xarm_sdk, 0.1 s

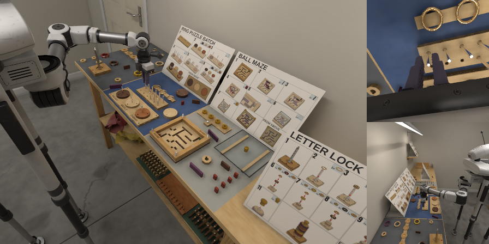R 702 133 60, 0 1 -100, 0 -100 -1, 16. Base. Camera 181 -800 696, 49 57 -66, 78 -63 4
arm.set_servo_cartesian([701.9, 133.4, 59.6, -179.6, 0.1, -0.2])
arm.set_gripper_position(124)
base.move(0.0, 0.0, 0.0)

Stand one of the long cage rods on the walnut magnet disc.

arm.set_servo_cartesian([701.9, 133.5, 59.7, -179.6, 0.1, -0.2])
arm.set_gripper_position(11)
base.move(-0.2, 0.1, 0.0)
